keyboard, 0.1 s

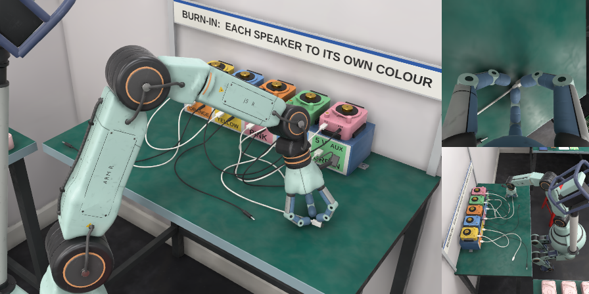R 219 822 959, 29 94 -19, -7 -18 -98, 19, tips 0 -18 132, 14 10 131, -15 9 133. Base. Camera 828, 0 54 84, 100 -1 0

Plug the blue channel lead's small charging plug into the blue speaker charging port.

> d1 w1
